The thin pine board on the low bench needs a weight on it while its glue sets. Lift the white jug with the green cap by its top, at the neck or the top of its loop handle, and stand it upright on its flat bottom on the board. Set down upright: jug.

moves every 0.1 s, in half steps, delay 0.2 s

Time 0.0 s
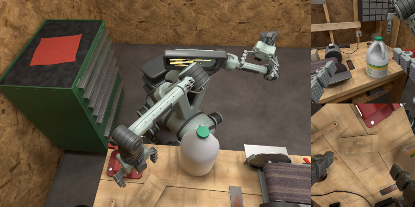C553 R474679309500600500578500563116e523634377 L594660407453507412413481545116e660732476

hold
R500494500 L500494500
R500482500e500482500 L500482500e500482500
R500466500e500464500 L500466500e500466500
R500454500e500456500 L499454502e500454500
R500448500e498458499 L500448500e504446498
R500454500e498458499 L500454500e503452499
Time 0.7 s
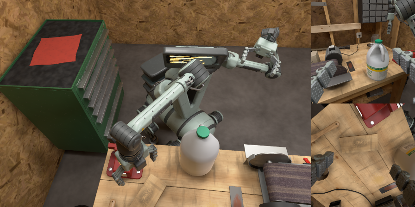C553 R474673309500600500578500563116e523630377 L594655408453507412413481545116e660727476

R500460500e500460500 L500460500e500460500
R500464500e500460500 L500464500e499466502
R500474500e504462500 L500476500e495478504
L500490500
hold
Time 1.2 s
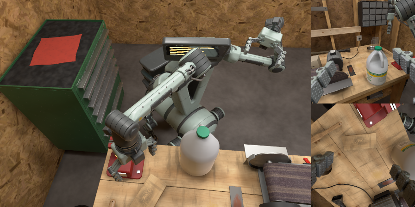C553 R474661309500600500578500563116e523618376 L594643408453507412413481545116e660714476

hold
hold
hold
R491500518504510500500 L500500500
R484500539512520500500
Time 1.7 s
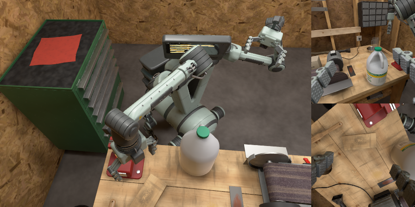C553 R474661309500600500578500563116e524616377 L594642408453507412413481545116e660713476

R478498557518526501500
R472496570521530503500e502500501
R469496579523530504500e502498504
R468494585525528505500e502500501
R469496591527528505500e503502499
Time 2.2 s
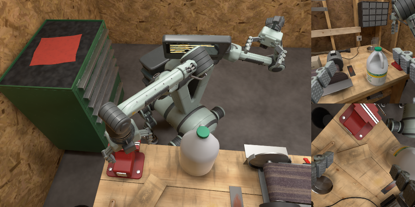C553 R468661323500599514590494544116e524616376 L594643407453507412413481545116e660714476

R469496595529528506500e501502498
R471494599529526506500e501502498
R474492601530526504496e501502498
R476492602530526504500e499500497
R479492602530526504493e499500497
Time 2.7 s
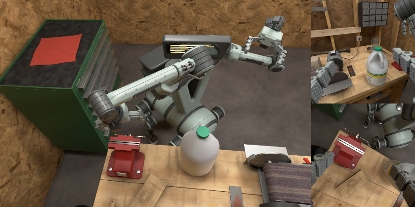C553 R460659350502593538598491517116e525616377 L594642407453507412413481545116e660714476

R486492601528526503500e499502497
R493492598527528502497e499502497
R499490591526530504500e499502495
R504490579525530505497e498504492
R509490566522532506500e498506487
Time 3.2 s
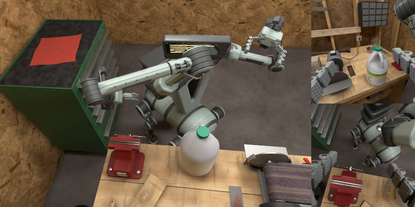C553 R456657377513581558599493488106e525616377 L594642407453507412413481545116e660714476

R513492557519534507497e499508483
R516492551519534507500
R520492549518534506496e502532450
R524492545516534505500e498570398
R530490539517534503497e479598371
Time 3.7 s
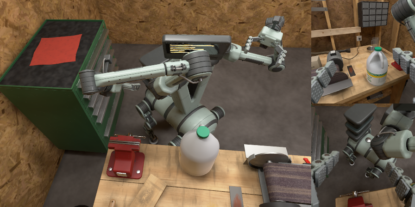C553 R459655394529570565590503457098e525618374 L594642408453507412413481545116e660714476

R534490532515536502500e450616365
R537492527512536500497e422622377
R540492519510536499500e391630390
R541494513510536499497e367628414
R542494504508538498500e346624443
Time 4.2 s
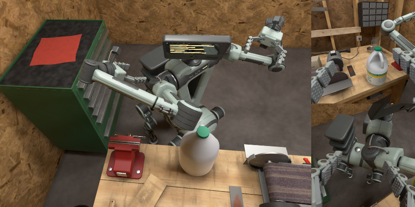C553 R469652404549564559570512430090e515643343 L594642408453507412413481545116e660714476

R543496498504538498497e337610472
R542498488501538498500e334596501
R542500481498538499497e341578524
R539502474495538501500e353564540
R540504468493538503497e367544555
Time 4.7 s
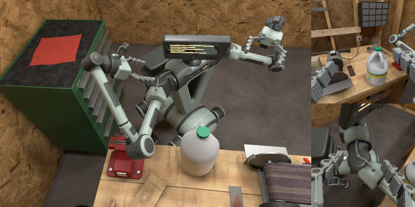C553 R481651403567562540540514410082e474674330 L594642407453507412413481545116e660713476

R540506461490538506500e385528559
R540508456489536507497e406512560
R538510455488536509500e421502558
R538512453489536510497e409498578
R538512453494536510500e395492610
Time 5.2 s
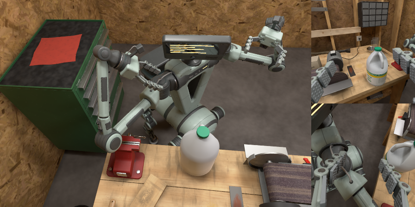C553 R492653393572569510506508400074e441685344 L594642408453507412413481545116e660713476

R538512453497538510500e401476627
R538510453495538509500
R539508454496538507500
R542510453497538505500
R545510452496538502500
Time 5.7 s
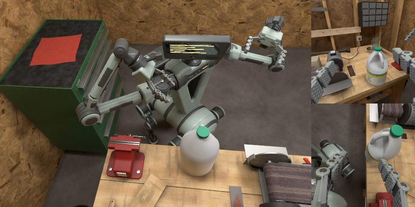C553 R502657380562577483471502404071e416679373 L594642408453507412413481545116e660713476

R545508452496538502500
R544508454497540501500
R545508457497538498500
R541508459496536495500
R535506465497530493500
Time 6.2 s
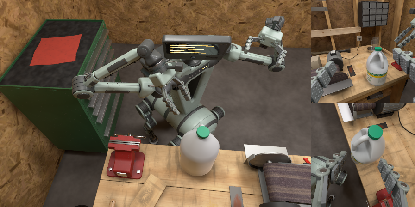C553 R514660367547579461438498422071e413660392 L594642407453507412413481545116e660713476

R530504474500524493500
R518500485499514495500
hold
hold
hold
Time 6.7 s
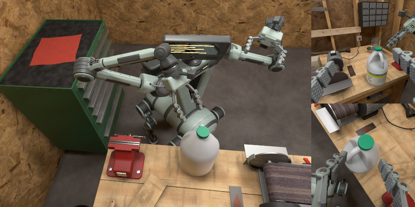C553 R522662359540577450422500437071e418644402 L594642408453507412413481545116e660713476

R507504488500500500500
R518510474
R529522459
R533530452
R530536457
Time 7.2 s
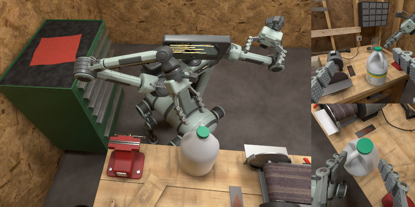C553 R525663356540577450422500437071e419643401 L594642408453507412413481545116e660713476

R527538467
R518530478
R511520486
R506510494
hold
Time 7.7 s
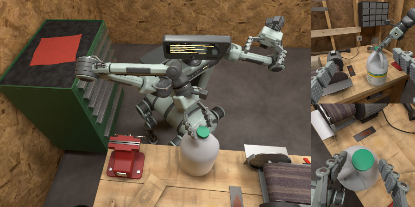C553 R531672346540577450422500437071e424637395 L594642407453507412413481545116e660713476

hold
R500500500500500500460
R500500500500500500460
R500500500500500500460
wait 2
R500500500500500500468
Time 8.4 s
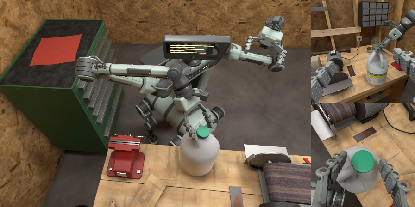C553 R532673346540577450422500437070e425637395 L594642407453507412413481545116e660713476

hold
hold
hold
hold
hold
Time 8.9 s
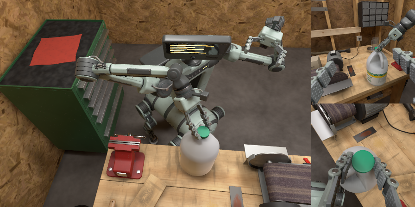C553 R532673346540576450422500437045e425637395 L594642408453507412413481545116e660713476

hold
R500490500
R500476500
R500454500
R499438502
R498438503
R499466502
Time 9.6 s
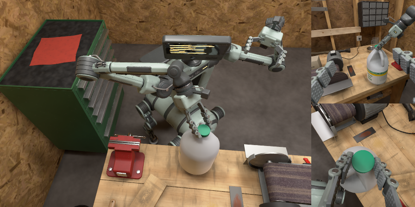C553 R532668345540577451422500437047e426636395 L594642407453507412413481545116e660713476

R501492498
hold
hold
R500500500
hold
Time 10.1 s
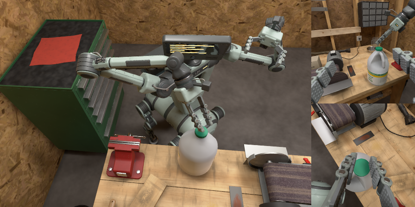C553 R532661346540577450422500437029e427634396 L594642407453507412413481545116e660713476

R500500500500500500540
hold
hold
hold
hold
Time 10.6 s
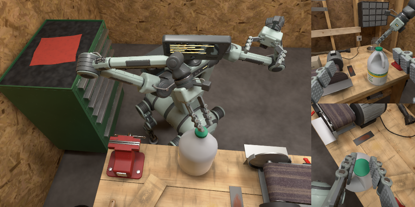C553 R532661346540576450422500437029e427634396 L594642408453507412413481545116e660713476

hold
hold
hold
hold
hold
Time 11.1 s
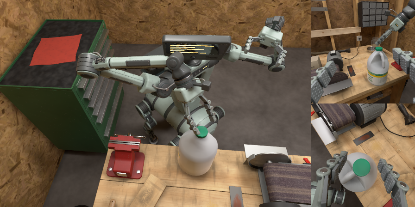C553 R532661346540576450422500437069e427634396 L594642407453507412413481545116e660713476

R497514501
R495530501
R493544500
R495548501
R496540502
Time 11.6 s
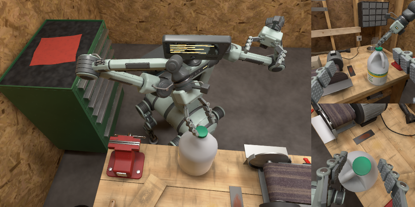C553 R531665346541576450422500437069e426635396 L594642408453507412413481545116e660713476

R499528502
R500514500
hold
hold
R500500500500500500460
